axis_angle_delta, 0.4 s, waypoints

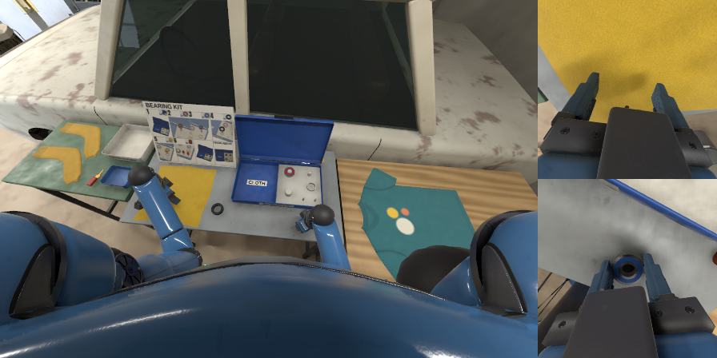R 314 -150 17, 15 8 -98, 49 -87 0, 45. L 433 440 64, 15 10 -98, -60 -79 -17, 78. Base. Head 0 60. Camera 97 0 793, 50 0 -87, 0 -100 0

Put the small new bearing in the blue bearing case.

right position: 1.0 0.0 3.0; gripper: 3.5
left position: 0.0 0.0 0.1
base: 0.0 0.0 0.0
